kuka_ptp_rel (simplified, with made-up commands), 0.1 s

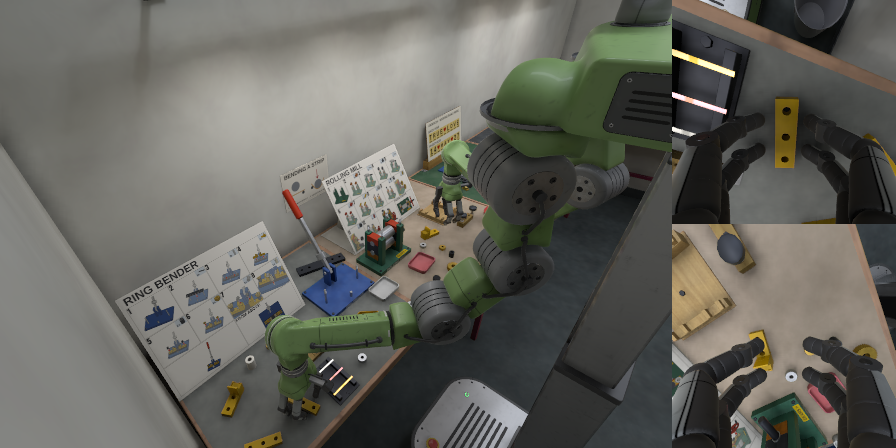R joints 15 -19 45 83 54 -141 -111, 421 -288 111, 0 0 -100, -87 49 0, 39, tips 18 -27 146, 18 27 146, -18 28 147, -18 -27 146. L joints 49 -10 40 61 144 111 23, 338 495 15, 0 0 -100, -32 95 0, 39, tips 18 27 147, 18 -28 147, -18 -28 147, -18 27 146. Torso joints 823. Base. Camera -61 698 841, 61 -55 -58, -71 -71 -7

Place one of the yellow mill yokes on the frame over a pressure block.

R: GRIP(38.4)
L: GRIP(31.5)
L: SET_thumb({thumb_x 0.0, thumb_y -6.0, thumb_z 0.0})
L: SET_index({index_x 0.0, index_y 6.3, index_z -0.2})
L: SET_middle({middle_x 0.0, middle_y 5.1, middle_z -0.8})
L: SET_ring({ring_x 0.0, ring_y -5.2, ring_z 1.1})
